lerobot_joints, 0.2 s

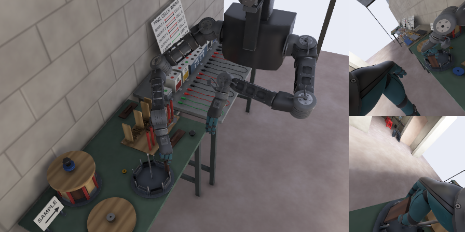R joints 51 41 -62 78 66 -46 -16, 648 -213 149, 9 -6 -99, 73 69 2, 32, tips 15 14 124, 15 76 126, 6 45 62, -10 43 55. L joints 75 18 -85 114 40 -97 90, 457 -46 300, 0 0 -100, -100 0 0, 96, tips 15 12 123, 21 -106 124, 4 -106 125, -13 -107 122. Torso joints 472. Base. Camera 1462 336 1434, -61 -36 -71, -46 89 -6
{"right_j1.pos": 51.2, "right_j2.pos": 41.0, "right_j3.pos": -62.2, "right_j4.pos": 77.8, "right_j5.pos": 66.3, "right_j6.pos": -45.8, "right_j7.pos": -16.0, "right_grip.pos": 33, "right_thumb_x.pos": 15.3, "right_thumb_y.pos": 14.0, "right_thumb_z.pos": 124.4, "right_index_x.pos": 14.9, "right_index_y.pos": 76.1, "right_index_z.pos": 125.5, "right_middle_x.pos": 6.0, "right_middle_y.pos": 45.0, "right_middle_z.pos": 62.3, "right_ring_x.pos": -10.0, "right_ring_y.pos": 43.4, "right_ring_z.pos": 55.5, "left_j1.pos": 74.9, "left_j2.pos": 18.2, "left_j3.pos": -84.8, "left_j4.pos": 113.6, "left_j5.pos": 39.7, "left_j6.pos": -97.3, "left_j7.pos": 89.5, "left_grip.pos": 100, "left_thumb_x.pos": 15.1, "left_thumb_y.pos": 12.0, "left_thumb_z.pos": 123.1, "left_index_x.pos": 21.1, "left_index_y.pos": -105.7, "left_index_z.pos": 124.2, "left_middle_x.pos": 4.0, "left_middle_y.pos": -106.2, "left_middle_z.pos": 125.3, "left_ring_x.pos": -12.5, "left_ring_y.pos": -106.9, "left_ring_z.pos": 121.6, "t1.pos": 471.7, "forward.pos": 0.0, "left.pos": 0.0, "turn_left.pos": 0.0}

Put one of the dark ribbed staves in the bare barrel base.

{"right_j1.pos": 51.2, "right_j2.pos": 41.1, "right_j3.pos": -62.2, "right_j4.pos": 77.9, "right_j5.pos": 66.2, "right_j6.pos": -45.9, "right_j7.pos": -15.9, "right_grip.pos": 37, "right_thumb_x.pos": 15.2, "right_thumb_y.pos": 10.8, "right_thumb_z.pos": 124.3, "right_index_x.pos": 15.0, "right_index_y.pos": 79.8, "right_index_z.pos": 125.6, "right_middle_x.pos": 6.0, "right_middle_y.pos": 45.0, "right_middle_z.pos": 62.2, "right_ring_x.pos": -10.0, "right_ring_y.pos": 42.9, "right_ring_z.pos": 55.7, "left_j1.pos": 74.9, "left_j2.pos": 18.2, "left_j3.pos": -84.8, "left_j4.pos": 113.6, "left_j5.pos": 39.7, "left_j6.pos": -97.3, "left_j7.pos": 89.6, "left_grip.pos": 100, "left_thumb_x.pos": 15.1, "left_thumb_y.pos": 12.0, "left_thumb_z.pos": 123.1, "left_index_x.pos": 21.1, "left_index_y.pos": -105.7, "left_index_z.pos": 124.2, "left_middle_x.pos": 4.0, "left_middle_y.pos": -106.2, "left_middle_z.pos": 125.3, "left_ring_x.pos": -12.5, "left_ring_y.pos": -106.9, "left_ring_z.pos": 121.6, "t1.pos": 471.7, "forward.pos": 0.0, "left.pos": 0.0, "turn_left.pos": 0.0}
